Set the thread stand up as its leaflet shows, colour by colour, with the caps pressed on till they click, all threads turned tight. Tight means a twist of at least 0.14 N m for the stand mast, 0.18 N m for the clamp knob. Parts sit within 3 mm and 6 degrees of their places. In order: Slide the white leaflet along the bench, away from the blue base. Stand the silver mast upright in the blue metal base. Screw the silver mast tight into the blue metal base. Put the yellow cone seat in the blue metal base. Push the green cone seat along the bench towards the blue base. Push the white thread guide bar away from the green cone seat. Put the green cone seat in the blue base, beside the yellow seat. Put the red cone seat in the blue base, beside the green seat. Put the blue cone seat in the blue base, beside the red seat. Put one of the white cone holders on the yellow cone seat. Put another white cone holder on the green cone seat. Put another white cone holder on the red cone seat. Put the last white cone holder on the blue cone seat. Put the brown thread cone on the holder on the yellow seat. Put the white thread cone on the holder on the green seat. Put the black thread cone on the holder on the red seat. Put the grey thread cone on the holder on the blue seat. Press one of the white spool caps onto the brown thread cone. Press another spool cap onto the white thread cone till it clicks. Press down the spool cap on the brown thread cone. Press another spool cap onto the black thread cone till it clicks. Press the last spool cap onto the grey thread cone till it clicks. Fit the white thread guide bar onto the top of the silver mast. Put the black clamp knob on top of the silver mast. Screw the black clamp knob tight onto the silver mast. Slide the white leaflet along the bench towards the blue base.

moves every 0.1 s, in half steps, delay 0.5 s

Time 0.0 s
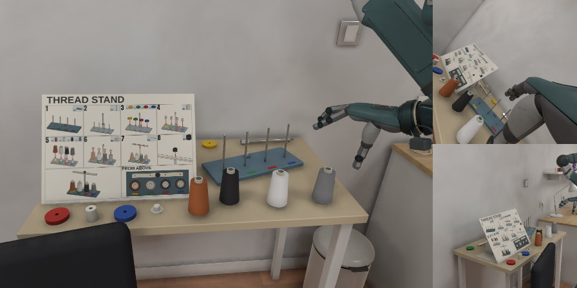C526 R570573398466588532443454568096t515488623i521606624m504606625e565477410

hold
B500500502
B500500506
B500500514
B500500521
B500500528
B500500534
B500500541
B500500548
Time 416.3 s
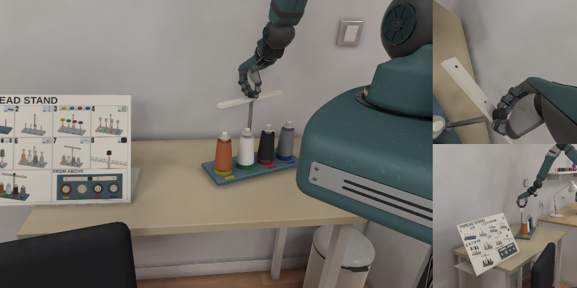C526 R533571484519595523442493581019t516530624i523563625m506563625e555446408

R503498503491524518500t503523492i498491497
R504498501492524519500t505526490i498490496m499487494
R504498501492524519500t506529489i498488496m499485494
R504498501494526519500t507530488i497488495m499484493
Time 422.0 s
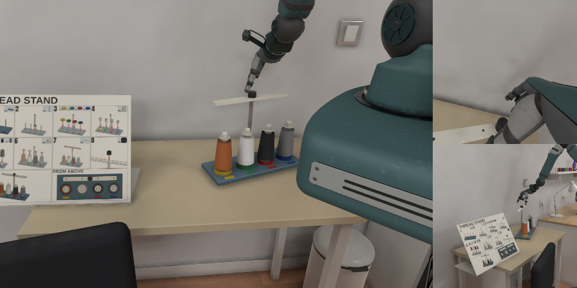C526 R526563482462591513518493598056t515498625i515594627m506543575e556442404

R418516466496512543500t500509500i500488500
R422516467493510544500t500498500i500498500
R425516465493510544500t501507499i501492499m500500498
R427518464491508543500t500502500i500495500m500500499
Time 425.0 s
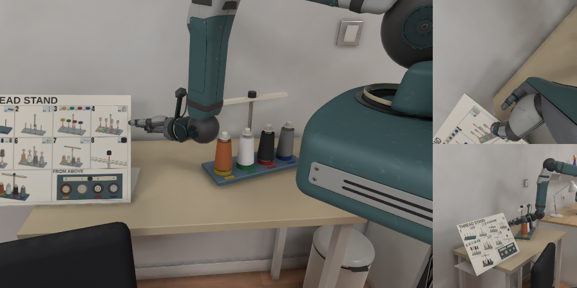C526 R448586447401503511511550586017t515524625i515569626m507543574e508485405

hold
hold
Rt500506500i500494500
hold
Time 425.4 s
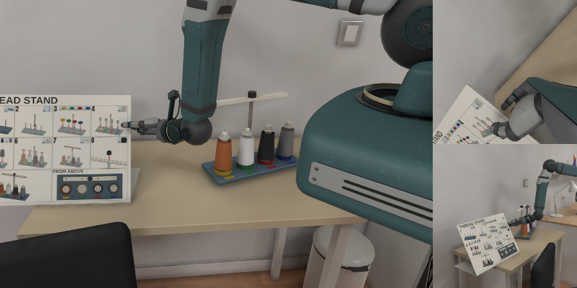C526 R443587446400503509509550586017t515524625i515569626m507543574e506487403

Rt500506500i500494500
Rt501505499i501495499
Rt500503500i500497500
Rt500503499i501496499
Rt499503500i500496500
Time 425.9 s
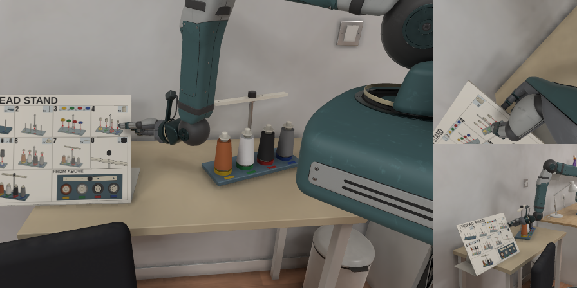C526 R442587446400503508509550586013t515527625i515567626m507543574e506487403

Rt500504500i501495500
hold
Rt500504500i500495500
Rt500504500i500495500
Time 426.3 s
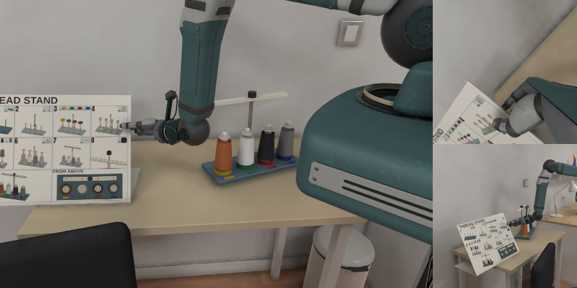C526 R442587445400503508509550586004t515533624i516561625m507543574e506487403

Rt500504500
Rt500504500i500501499
Rt500503499i501495498
Rt501506497i502491497m500500498
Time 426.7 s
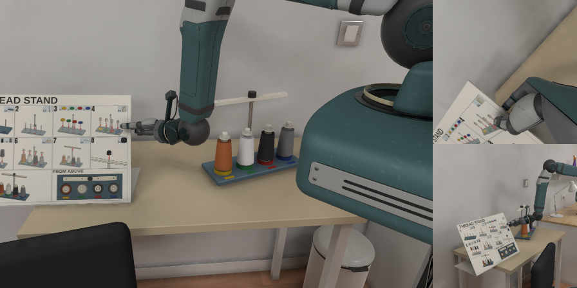C526 R442587446400503508509550586000t515537624i516556626m507543574e506487403

Rt501507497i502489497m500500497
Rt501508497m500500497
R500500500m500500497
Rm500500497
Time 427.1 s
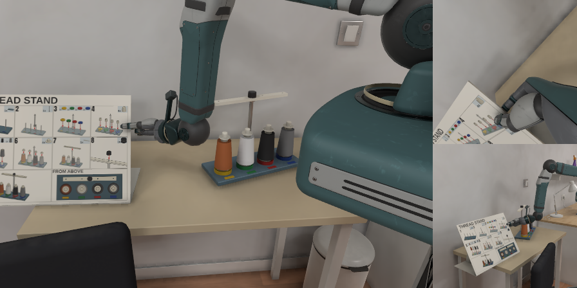C526 R442587445400503508509550586000t515539625i516555626m507543574e506487403

R502500501m500500497
R508500502500502500500
R516500503m500500497
R526500504498504499500
R534500506498504499500m500500497
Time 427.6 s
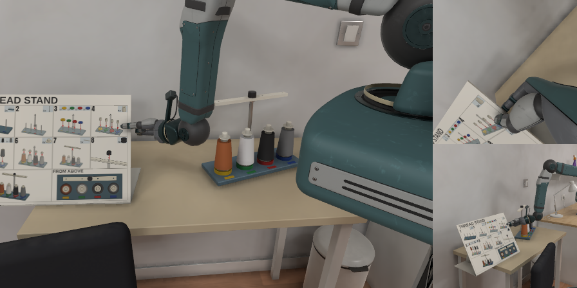C526 R442587445400503508509550586000t516539624i517552626m507543569e506487403

R536500506500506500500
R538500507500506500500
R538498507499506498500m500501498
R538498505499506498500
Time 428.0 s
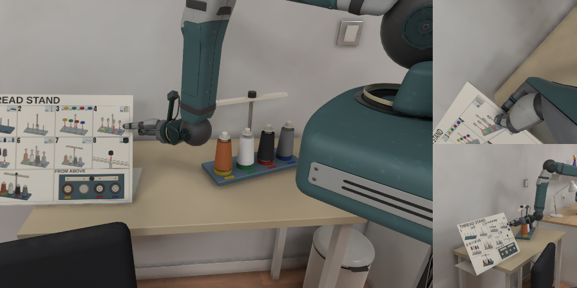C526 R445587446401503510510551586000t516539624i517552626m507543566e507487404

R538500505500506500500
R538500507500506500500
R538500507498506499500
R539500507498506499500
